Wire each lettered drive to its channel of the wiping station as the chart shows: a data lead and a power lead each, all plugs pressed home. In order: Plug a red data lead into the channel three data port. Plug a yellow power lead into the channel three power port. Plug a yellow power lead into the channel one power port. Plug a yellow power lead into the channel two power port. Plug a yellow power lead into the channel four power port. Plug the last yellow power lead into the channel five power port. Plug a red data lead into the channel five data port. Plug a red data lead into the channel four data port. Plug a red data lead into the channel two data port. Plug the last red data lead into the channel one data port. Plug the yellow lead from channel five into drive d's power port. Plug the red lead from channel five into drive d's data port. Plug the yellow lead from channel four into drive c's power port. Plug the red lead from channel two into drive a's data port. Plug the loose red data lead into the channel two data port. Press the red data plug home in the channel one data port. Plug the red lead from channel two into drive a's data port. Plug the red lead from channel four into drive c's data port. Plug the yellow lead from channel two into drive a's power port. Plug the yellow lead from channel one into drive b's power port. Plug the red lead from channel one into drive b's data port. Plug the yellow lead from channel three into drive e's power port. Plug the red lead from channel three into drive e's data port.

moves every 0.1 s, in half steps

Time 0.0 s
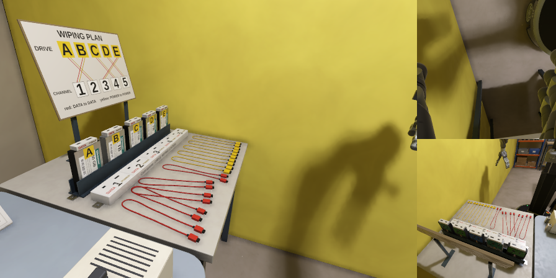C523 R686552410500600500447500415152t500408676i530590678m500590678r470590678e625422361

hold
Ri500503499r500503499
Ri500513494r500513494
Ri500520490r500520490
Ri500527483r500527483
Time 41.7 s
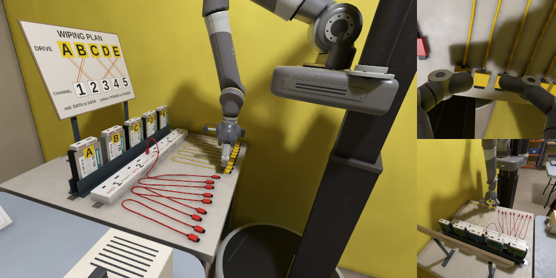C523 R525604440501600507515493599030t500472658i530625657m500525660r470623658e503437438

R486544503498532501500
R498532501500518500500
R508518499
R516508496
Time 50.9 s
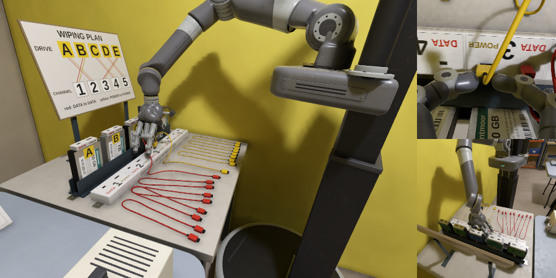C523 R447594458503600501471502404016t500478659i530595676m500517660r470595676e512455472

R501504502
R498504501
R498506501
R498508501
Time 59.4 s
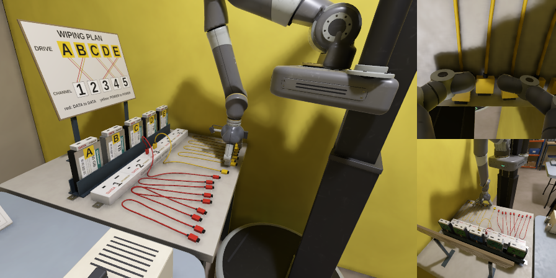C523 R533610456502600506527494596024t500475658i530625657m500522660r470625657e502447448

R500500500t500503500m500495500
R500502500500500500500t500503500m500495500
R500502500m500495500
Rt500499500m500499500
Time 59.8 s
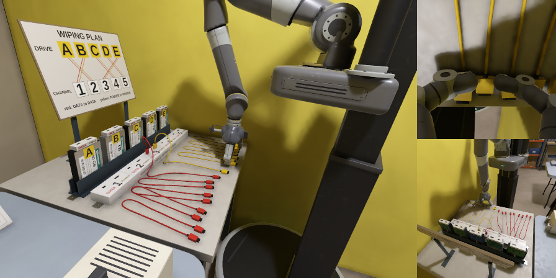C523 R533610456502600506527494596018t500477658i530625657m500519660r470625657e502447448

Rt500502499i500498501m500495498r500498502
R500500500i500497503r500497503
R500490500i500495504r500496503
R500476500t500503499i500494505m500495498r500497503
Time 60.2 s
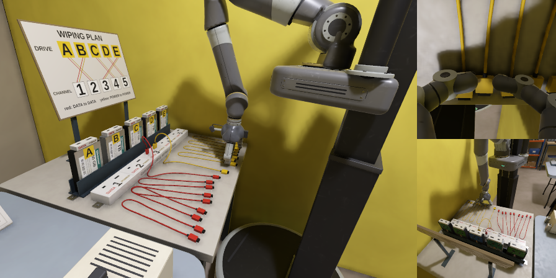C523 R533608456502600506527494596017t500477658i530620661m500517659r470621660e502446448

R500454500i500496503m500495498r500497503
R498440501t500504498i500499500m500494497r500493505
R498450501t500505498i500500499m500493497r500494505
R498468501i500499500m500492497r500495504
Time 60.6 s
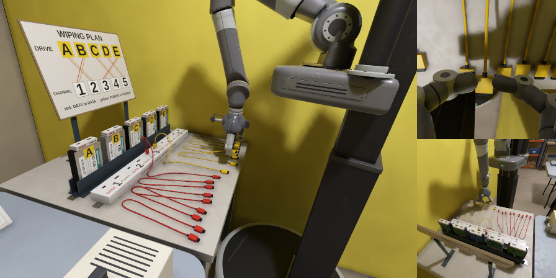C523 R532598456501600506527494596016t500477658i530611668m500517659r470613667e507433447

R500486500t500506497
R500496500i500502499m500491496r500498501
Ri500502498r500497502
Ri500502499r500497502
Ri500501499r500495503
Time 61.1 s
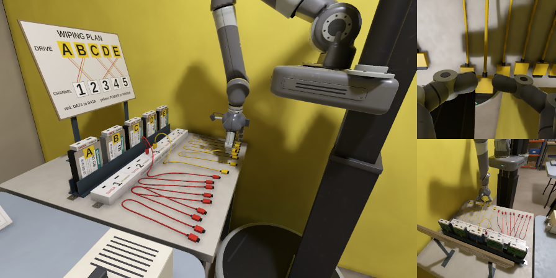C523 R532596456502600506527494596016t500477658i530606671m500517660r470610669e509431447

hold
Rr500496503
Ri500503498r500495502
Rr500497501
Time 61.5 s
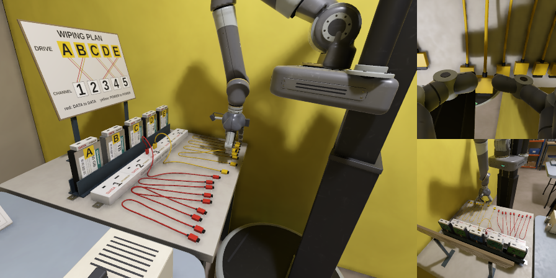C523 R532596456502600506527494596016t500477658i530604673m500517660r470606672e509431447

R491496493500490500500r500502499
R477492485500478500500
R456488474503460501500
R439484464503444501500t500507497m500490495
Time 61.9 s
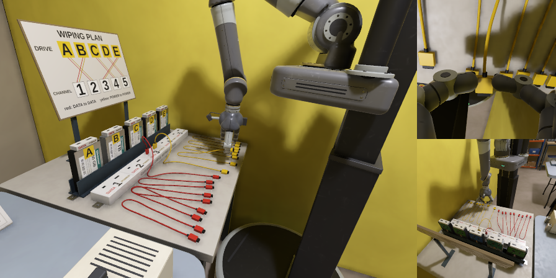C523 R527595453500600507510493599016t500477658i530604673m500516660r470605672e508429440

R429480457503436501500
R426478458501432502500t500508496m500488494
R426480458501432502500t500509496m500486493
R423480457501432502500t500511495m500485492
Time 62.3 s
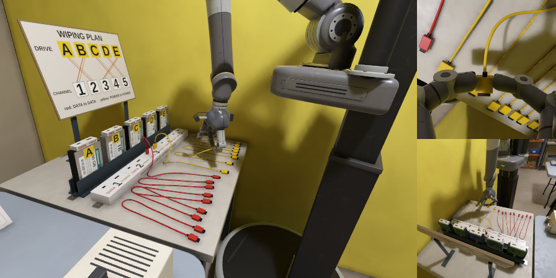C523 R513591444496600507465492593016t500477658i530604673m500517660r470606672e508423425

R424480454501432502500t500512494m500483490
R425478456501432502500t500513493m500481489
R426480458499432503500
R423482457499430503500
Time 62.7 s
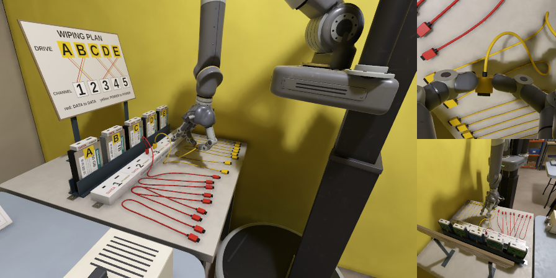C523 R495586434492600504422491562016t500478659i530605672m500517660r470606672e511419422

R426486458499430503500t500514492m500480489
R425490456498432501500
R424494459498432501500e502524600
R424498459497432503500e499538603
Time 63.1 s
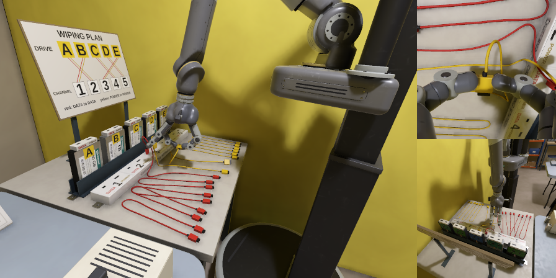C523 R479583424490599499401490513016t500478659i530605672m500517660r470606672e512421437

R424500459497434503500e494550590
R426502458496434501500e490556575
R428504459496436501500e486566563
R432506462496438501500
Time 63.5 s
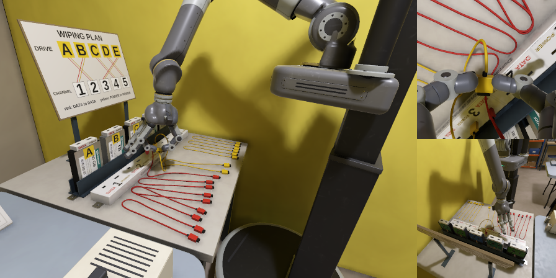C523 R460584414492599491411489456016t500478659i530605672m500517660r470606672e510434454

R432506462496438501500
R430506459496436501500
R428504459496436501500
R428504459496436501500
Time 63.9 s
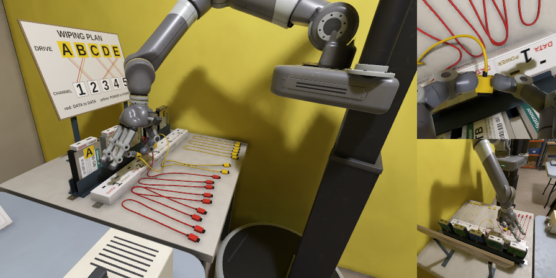C523 R444585405498599486442487420016t500478659i530605672m500517660r470606672e505449457

R437508460496438500500
R457514461495442491500
R490520463490454480500
R537530468485470467500
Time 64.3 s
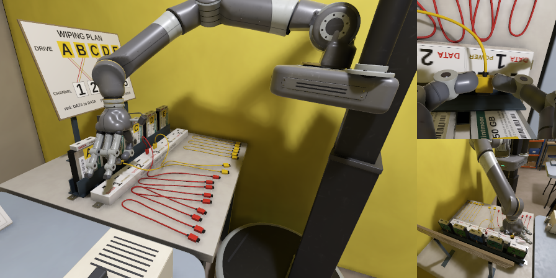C523 R435587397510598483477486404016t500478659i530605672m500517660r470606672e498465449

R563538475483480462500
R565544479485486463500
R545546484491490471500
R517546493497494486500
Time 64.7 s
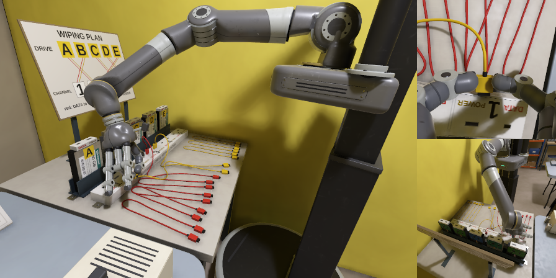C523 R449597391541588476487479403016t500478659i530605672m500517660r470606672e495481443

R496532501502500499500t500513493m500481489
R485508506505506509500t500509495i500502498m500487493r500501499e501502508
R481490507508510516500t500508496m500488494
R481484507511512522500i500503498m500490495
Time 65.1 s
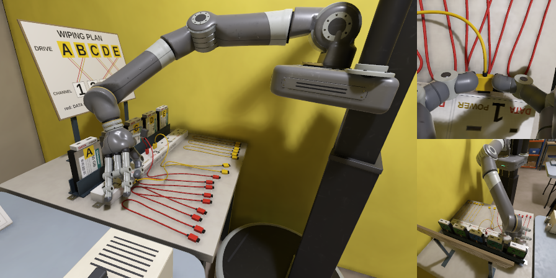C523 R446600392536590477485482403016t500478659i530602674m500517661r470604673e495482443

R480484508511512523500t500509496m500488494
R483486505511512523500t500510495i500506496m500486493r500505497
R486484503511514523500t500511494m500484491
R488482502510512520500t500512493m500482490
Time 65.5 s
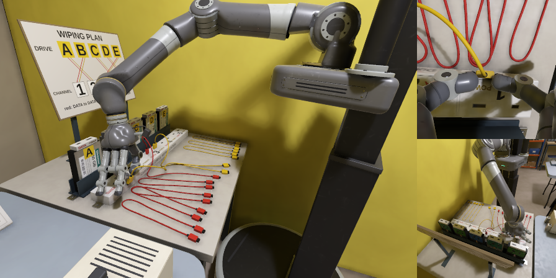C523 R442597393517597483477487403016t500478659i530603673m500517661r470605672e497471447

R487480505510506513500t500513492m500480488
R481480507509504507500t500514492
R472482506509502501500t500513493m500481489
R458486512512502498500t500509495i500504497m500486493
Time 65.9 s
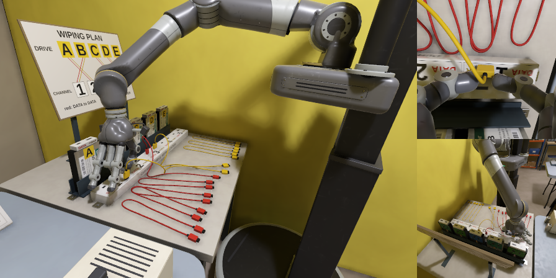C523 R437593395511599490474493404016t500478659i530603673m500517661r470607671e496465444

R456492513512504498500t500507496m500489495
R467496509510504498500t500508496i500505497m500488494
R483496505506502500500t500507496m500489495
R493498503
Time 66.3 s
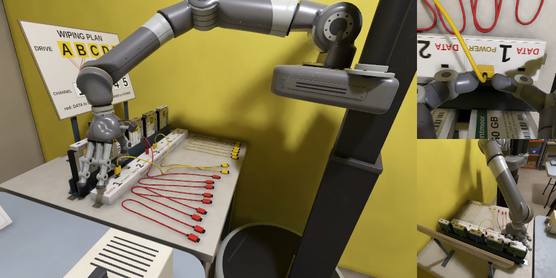C523 R430592397512599496472500404016t500478659i530603673m500517661r470607671e494468437

hold
Rm500489494
hold
hold
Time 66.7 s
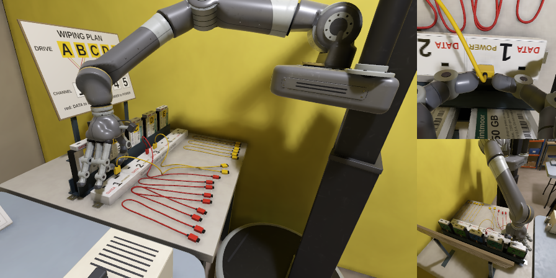C523 R430592397512599497472500404016t500478659i530607671m500517661r470607671e494468437

R501506497507500508500
R500510496512500515500
R500508496508498510500t500508496m500488494
R498506501t500509495m500486492
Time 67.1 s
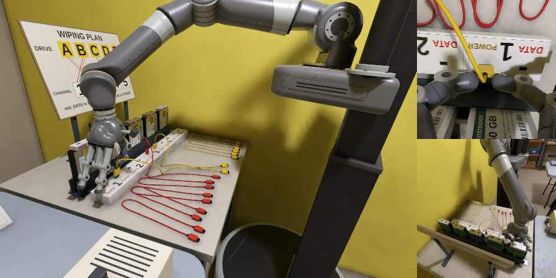C523 R429593397505600502473504404016t500478659i530607671m500517661r470607671e494465435

R499506503501500502500t500507496m500489494
hold
hold
hold
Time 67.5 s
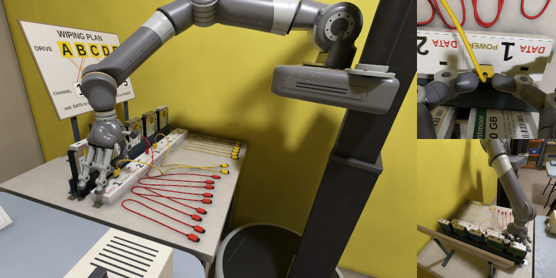C523 R429594397504600503472504404016t500478659i530607671m500517661r470607671e494465435

hold
R500500500
R497502499
R497504499
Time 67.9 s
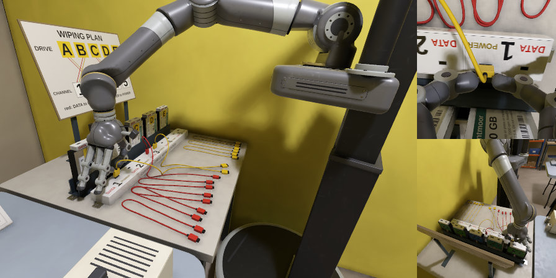C523 R429594397505600503472504404016t500478659i530607671m500517661r470607671e494465434

R498504501
R498506501t500508496m500488493
R498508501t500509495m500486492
R500510500t500510494m500484491
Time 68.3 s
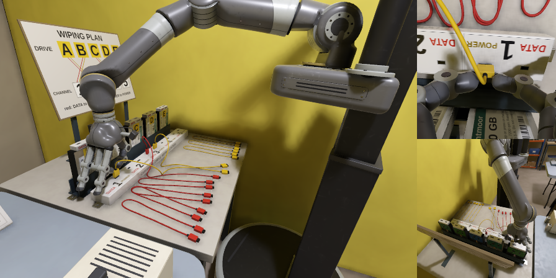C523 R428595397504600503472504404016t500478659i530607671m500517661r470607671e494466434

R503512501t500511494m500483490
R503514501t500513493m500481489
R504516500t500514492m500480488
R504520499m500480489
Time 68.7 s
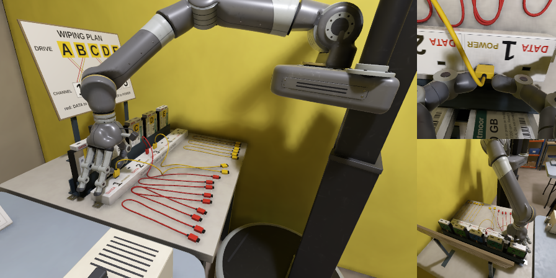C523 R429596397504600503472504404016t500477659i530607671m500516660r470607671e494467434

R506522498499500498500
hold
hold
hold
